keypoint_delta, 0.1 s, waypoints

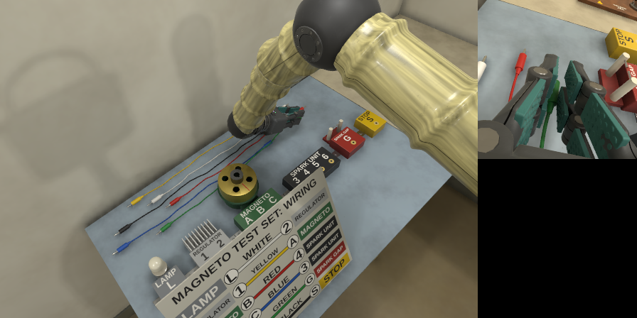R 132 774 733, 72 46 52, 60 -2 -80, 11. Camera 1626, -5 81 59, 100 7 0

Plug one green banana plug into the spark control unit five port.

R534411507453585437443581457
